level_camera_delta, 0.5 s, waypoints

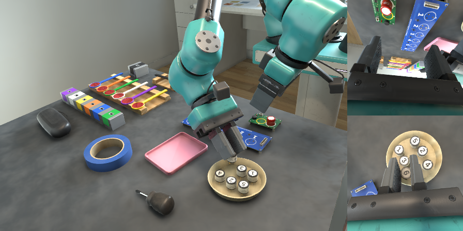R 76 373 455, 37 64 -67, -87 -1 -49, 18. L 175 322 568, -32 91 25, -64 -1 -77, 74. Camera 433, -6 52 85, 99 11 0

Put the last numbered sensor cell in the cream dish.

R500522500500500500491 L500500500
